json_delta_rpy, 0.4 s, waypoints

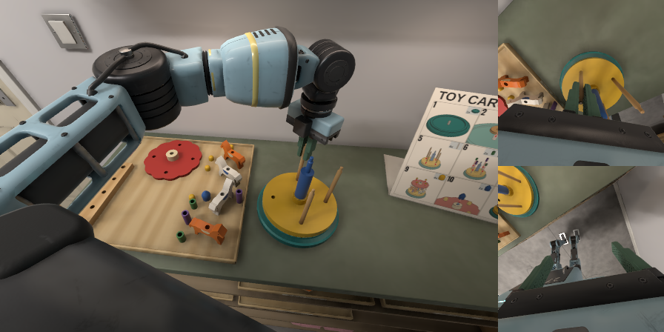R 300 -246 364, 0 0 -100, 0 -100 0, 110. L 576 49 150, 1 -1 -100, -48 -88 0, 9. Base. Head 23 46. Camera 176 31 490, 64 27 -72, 39 -92 0

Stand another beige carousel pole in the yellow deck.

{"left": {"position": {"x": 0.0, "y": 0.0, "z": -4.0}, "rotation": {"roll": 0.0, "pitch": -0.1, "yaw": 0.0}, "grip": 0.00}}
